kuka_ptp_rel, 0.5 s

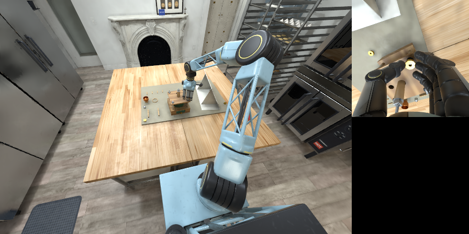R joints 37 46 43 93 -36 56 -134, 773 -99 1101, 0 0 -100, -88 47 0, 23, tips 0 -25 176, 30 18 178, 0 22 179, -30 18 178. Torso joints 645. Base. Camera 15 186 1792, 62 -14 -77, -22 -98 0

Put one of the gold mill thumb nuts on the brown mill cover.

PTP_REL {A1 0.16, A2 1.08, A3 0.37, A4 0.11, A5 -1.29, A6 -0.46, A7 0.87}
GRIP(8.1)
SET_thumb({thumb_x 0.0, thumb_y -1.0, thumb_z -0.1})
SET_index({index_x 0.0, index_y 1.1, index_z 0.0})
SET_middle({middle_x 0.0, middle_y 1.0, middle_z -0.2})
SET_ring({ring_x 0.0, ring_y 1.2, ring_z -0.2})
